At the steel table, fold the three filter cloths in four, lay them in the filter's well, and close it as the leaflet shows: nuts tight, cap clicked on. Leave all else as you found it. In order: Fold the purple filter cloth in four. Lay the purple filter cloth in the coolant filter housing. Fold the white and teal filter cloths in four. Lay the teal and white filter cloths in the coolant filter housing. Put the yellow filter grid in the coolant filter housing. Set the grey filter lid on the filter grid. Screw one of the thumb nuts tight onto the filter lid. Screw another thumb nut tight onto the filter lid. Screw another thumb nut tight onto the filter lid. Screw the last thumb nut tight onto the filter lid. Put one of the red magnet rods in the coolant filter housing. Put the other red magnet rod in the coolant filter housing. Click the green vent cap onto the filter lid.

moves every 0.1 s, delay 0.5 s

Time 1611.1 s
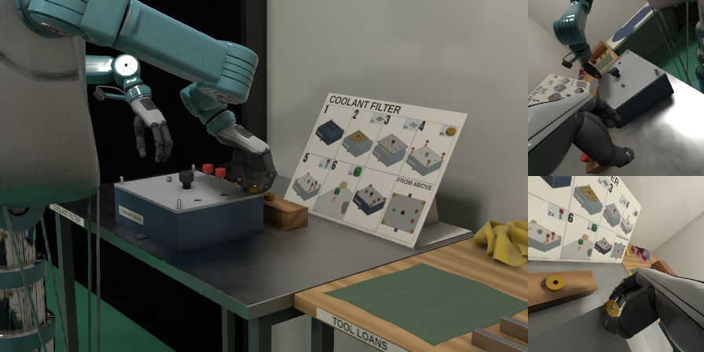C514 R495605634504600498594496466023t516530622i523568625m506566623e485538575 L431600693500600500426500567049t515486624i522421625m504421625e346545699

Rt502526490i498483495m499487495
hold
Rt503528489i497480494m500485494
R498501500500505500500
R498501500500511500500
R497501500500514500500t503526490i498482494m499486495
R497501500500514501500t503525491i498483494m499487495
R497501500500509501500t505522492i497484495
Rt505520493i497485495m500488495
Rt506519494i497486496m500488496
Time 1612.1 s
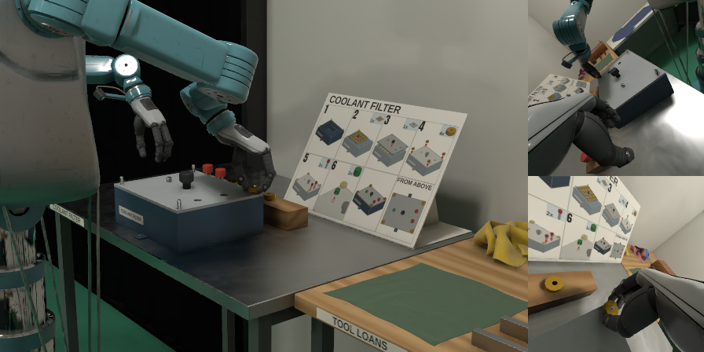C514 R495605634504600498593495463021t516530623i524566626m506564624e485538576 L431600693500600500426500567049t515486624i522421625m504421625e346545699

Rt506518495m500489496
R497501500500501500500i496487496
R497501500500506500500t506517495m500489496e497499506
R496501500500512501500t507516495m500490496
R496501500500514501500i497487496
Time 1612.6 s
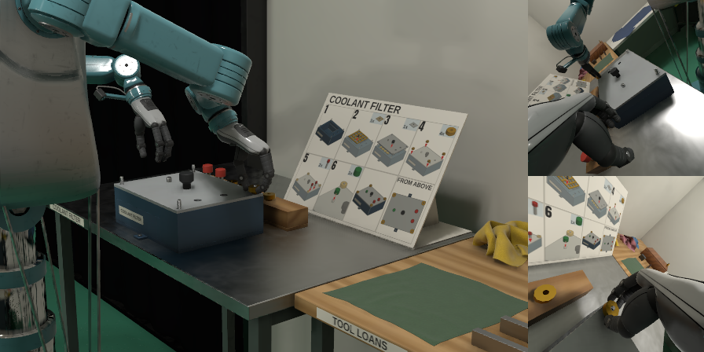C514 R495605634504600498585495447020t513530623i525565626m506565625e482539579 L431600693500600500426500567049t515486624i522421625m504421625e346545699

R497501501500513501500t507517495i498486496m499490496
R498501502500509500500t507519494i498484495m499490496
Rt508520493i497483495
hold
hold
R498501502500506501500t509519494
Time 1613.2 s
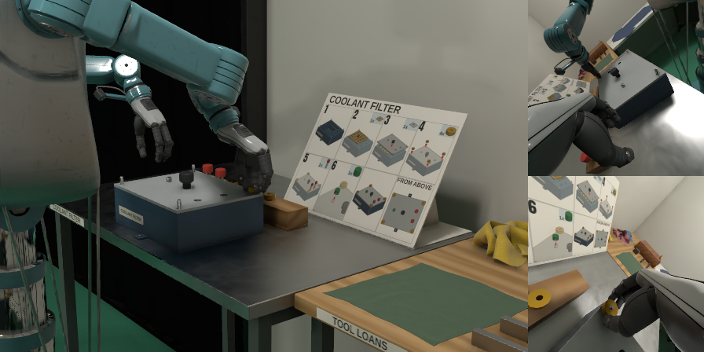C514 R495605634504600497577495437021t514530623i524567626m507564625e480539582 L431600693500600500426500567049t515486624i522421625m504421625e346545699

R498501502500512501500
R499501503500515500500t509517494m500492497
R499501503500514500500i497484495
R499501502501509500500t511516495i497485495m500493497
Rt512515495i497484495
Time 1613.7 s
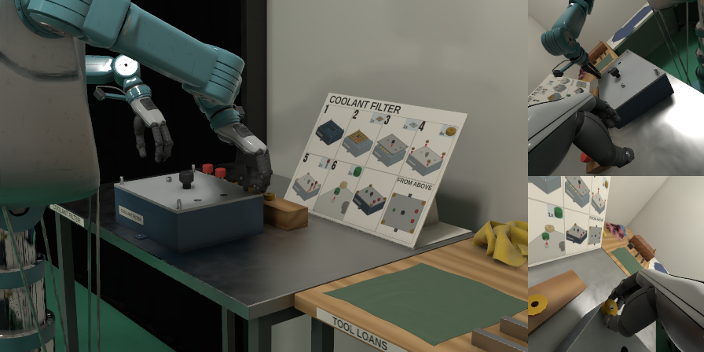C514 R495605634504600497572495431019t514531623i524567626m506563624e478540583 L431600693500600500426500567049t515486624i522421625m504421625e346545699

R500500503
hold
R501500503500502500500t510516494i498482494
R501500503500506500500e496494508
R501500504501511500500t511517494
